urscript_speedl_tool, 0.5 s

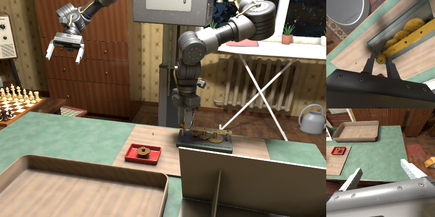R -408 282 1080, -7 60 -80, -99 -13 0, 110. L 90 452 859, 0 100 0, 50 0 -86, 31. Base. Camera 539, 1 42 91, 100 -3 0

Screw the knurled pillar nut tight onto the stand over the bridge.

speedl(in_tool([0.000, 0.000, 0.000, 0.00, 0.00, 0.00]), a=5) # right
rq_move(0) # right
speedl(in_tool([0.000, 0.000, 0.002, -0.01, -0.01, -1.11]), a=5) # left
rq_move(254) # left
set_base([0.000, 0.000, 0.000])
